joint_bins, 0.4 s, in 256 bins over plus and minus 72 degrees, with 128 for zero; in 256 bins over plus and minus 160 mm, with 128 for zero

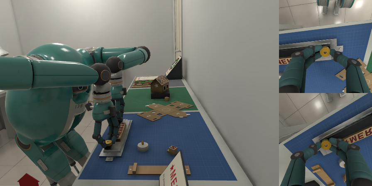R joints 90 93 -66 129 -87 80 165, 401 -290 44, 0 0 -100, 28 96 0, 19, tips 0 -19 146, 12 17 146, -12 17 146. L joints 114 29 -77 109 -91 87 -165, 363 -67 44, 1 0 -100, -1 100 0, 18, tips 0 19 146, 12 -16 146, -12 -17 146. Torso joints 389. Base. Camera 691 -855 379, -27 93 -26, 96 26 -6

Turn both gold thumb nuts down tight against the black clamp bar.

128 128 128 128 128 128 128 60 128 121 129 128 135 129 128 134 129 128 128 128 128 128 128 128 59 128 135 129 128 121 129 128 121 129 128 128 128 128
